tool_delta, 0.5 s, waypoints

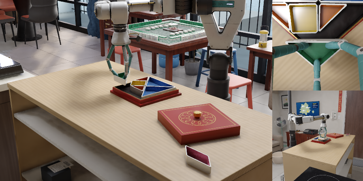R -70 567 1735, 2 100 -1, -62 0 -79, 41, tips 0 -29 200, 23 13 200, -23 11 197. Base. Camera 652, 0 35 94, 100 1 0

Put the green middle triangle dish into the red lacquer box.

R505499508500501500528t500494501i510494501m476516503 B500500500
